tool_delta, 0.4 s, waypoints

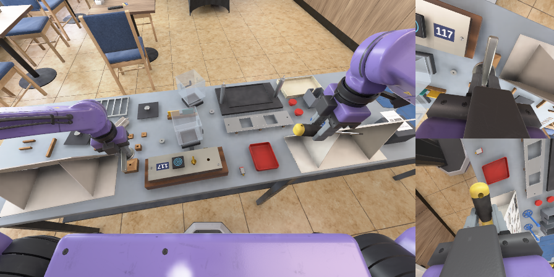R 300 364 259, 0 100 0, 0 0 100, 32. L -305 532 278, 1 100 1, -96 1 -29, 16. Base. Head 0 57. Camera 682, 0 84 54, 100 0 0

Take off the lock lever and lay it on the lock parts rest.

R500500500500500500490 L493530560499501516484 B500500500 E500500
